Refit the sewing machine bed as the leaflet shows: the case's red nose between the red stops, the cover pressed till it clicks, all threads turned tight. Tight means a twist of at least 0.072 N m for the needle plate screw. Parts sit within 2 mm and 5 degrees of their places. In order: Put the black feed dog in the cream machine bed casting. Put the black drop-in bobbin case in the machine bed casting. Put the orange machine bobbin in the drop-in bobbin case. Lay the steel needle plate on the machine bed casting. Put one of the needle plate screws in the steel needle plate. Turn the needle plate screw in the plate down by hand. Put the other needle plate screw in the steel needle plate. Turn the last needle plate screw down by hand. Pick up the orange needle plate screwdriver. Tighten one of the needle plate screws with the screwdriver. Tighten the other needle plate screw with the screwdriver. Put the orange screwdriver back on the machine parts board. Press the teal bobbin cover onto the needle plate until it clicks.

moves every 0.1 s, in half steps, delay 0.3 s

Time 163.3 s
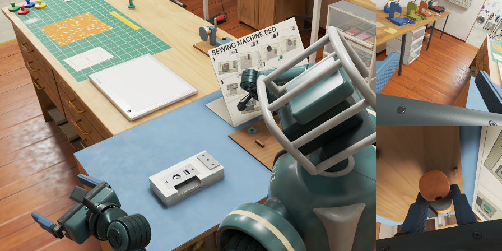C537 R565764605549582529447501585032e602697557 L423674421424516563563494578110e472725342

hold
hold
hold
R498500501
R497504500502498499500
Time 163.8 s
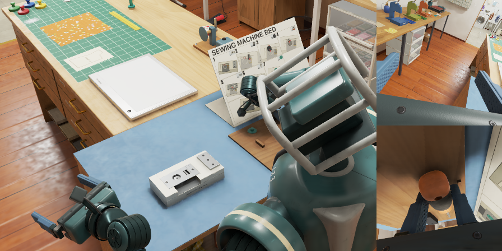C537 R565768605549582530447501585032e601698557 L423674421424516563563494578110e472725342

R495506504
R494506505502498499500
R495506504502498499500
R498508501
R500510500
R500510500
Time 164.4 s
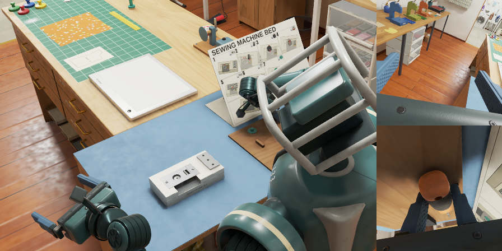C537 R564770606549581531446501584032e600699557 L423674421424516563563494578110e472725342

R500500500
hold
hold
hold
hold
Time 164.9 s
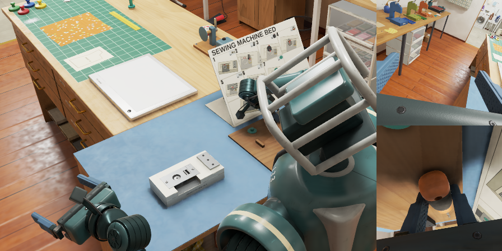C537 R563770606549581532446500584032e599699557 L423674421424516563563494578110e472725342

hold
R502500499500500500515
hold
hold
hold
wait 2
